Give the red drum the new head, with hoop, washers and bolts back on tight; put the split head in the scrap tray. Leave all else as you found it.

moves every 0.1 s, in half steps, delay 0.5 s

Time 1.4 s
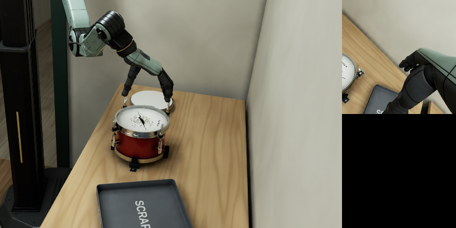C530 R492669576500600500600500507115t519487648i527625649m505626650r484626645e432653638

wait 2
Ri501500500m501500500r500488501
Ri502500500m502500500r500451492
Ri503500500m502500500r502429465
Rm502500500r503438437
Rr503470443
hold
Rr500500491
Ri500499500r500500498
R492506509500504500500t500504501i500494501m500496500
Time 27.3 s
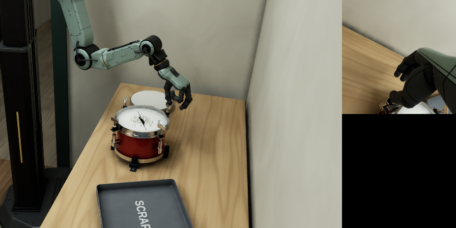C530 R522716653500600500592500460037t521529648i531586650m508585650r486548580e424693700

R543498527t498506499
R527498547t500507499
R496500554t503507499
R469500547t505504500
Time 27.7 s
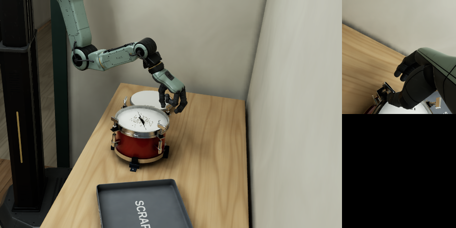C530 R520717643500600500592500460045t523521649i531586650m508585650r486548580e425692697

R451502522t505500501
R445502494t504497501
R460502464t502494501
R485502447t499494501
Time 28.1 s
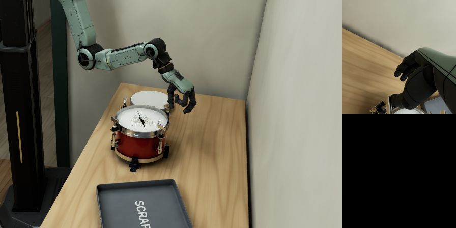C530 R528716646500600500592500460041t515525648i531586650m508585650r486548580e430690696

R517502450t496494501
R542500465t495498500
R551498493t495501499
R549498522t497504499
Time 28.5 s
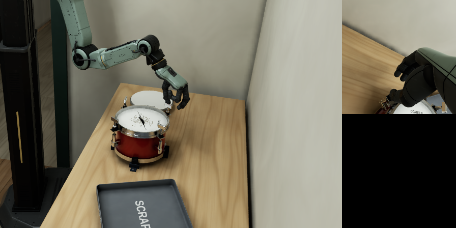C530 R520716652500600500592500460034t522532648i531586650m508585650r486548580e423693700

R526498545t500506499
R500498555t503506500
R471500547t505504500
R451502528t505500501
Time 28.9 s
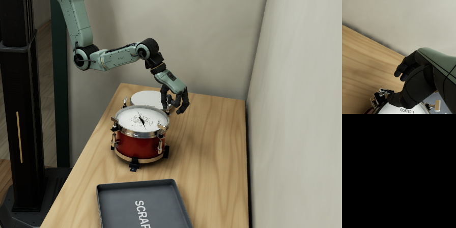C530 R522716642500600500592500460045t521521650i531586650m508585650r486548580e427691695

R446504496t504497501
R455502468t502495501
R483500451t500495501
R512502447t497495500
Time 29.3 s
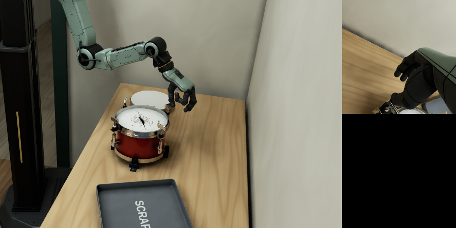C530 R528716649500600500592500460038t515528648i531586650m508585650r486548580e429691697

R536500462t495498500
R552498486
R549498519t497504499
R532498545t500506499
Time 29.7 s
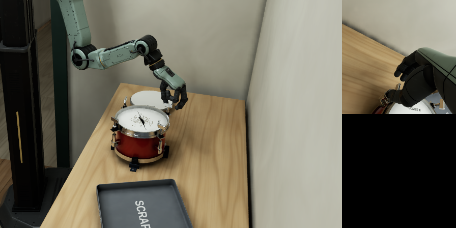C530 R518716650500600500592500460036t523530649i531586650m508585650r486548580e423693700

R501500554t502506499
R476500551t504504500
R454502528t504500501
R445502500t504497501
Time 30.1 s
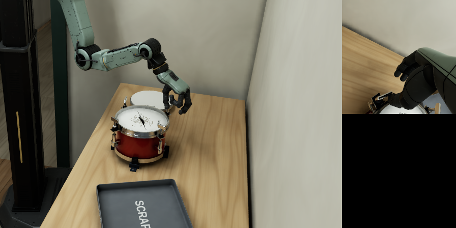C530 R524716642500600500592500460045t518521649i531586650m508585650r486548580e429690695

R455502471t502495501
R478502451t500494501
R509502447t497495501
R534500458t496497500
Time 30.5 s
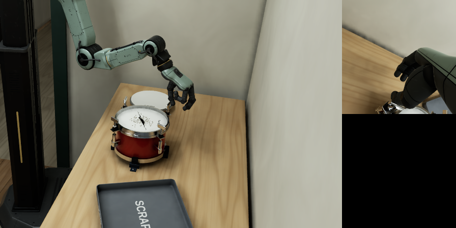C530 R526715651500600500592500460036t517531647i531586650m508585650r486548580e428691699

R551498485t495501500
R551498513t497503499
R531498540t499502500
R506498555
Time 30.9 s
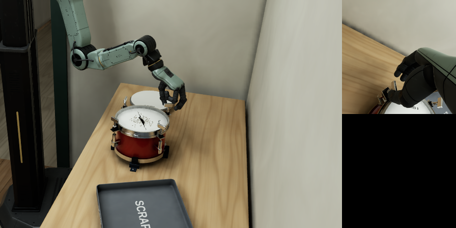C530 R518716647500600500592500460039t524527649i531586650m508585650r486548580e423693699

R477500547t501501500
R457500528
R449500498
R457500473
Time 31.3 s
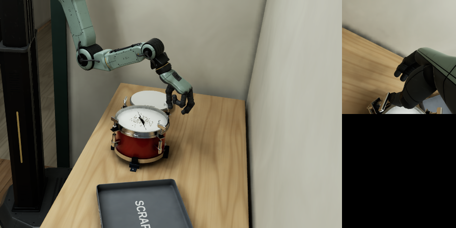C530 R527716643500600500592500460042t519525649i531586650m508585650r486548580e430690695

R479500455
R504500449
R533500460
R548494479
